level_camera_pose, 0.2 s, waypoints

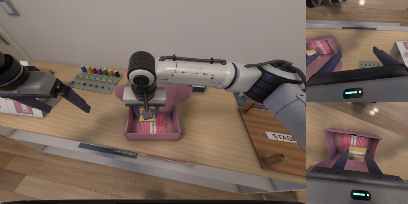R -25 396 277, 0 98 21, -100 0 0, 63. L -299 306 238, 0 97 26, -100 0 0, 128. Base. Head 0 49. Camera 539, 0 75 66, 100 0 0
R494599319500598521400500500063 L425577310500597526400500500128 B500500500 E500500

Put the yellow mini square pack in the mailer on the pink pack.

R494604319500598521400500500053 E499500
